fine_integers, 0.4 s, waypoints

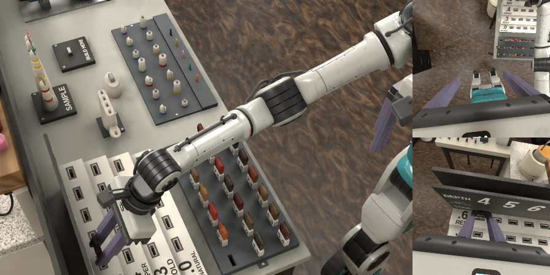R 764 -317 918, 54 -10 -84, -19 -98 0, 33. L 372 12 1297, 0 0 -100, 0 -100 0, 128. Camera 869 206 1991, -33 -48 -81, -83 56 1
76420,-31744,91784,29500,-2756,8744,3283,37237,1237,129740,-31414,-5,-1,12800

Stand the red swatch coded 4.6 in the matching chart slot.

76471,-31676,90112,29500,-2757,8742,0,37225,1224,129742,-31414,1,-2,12800
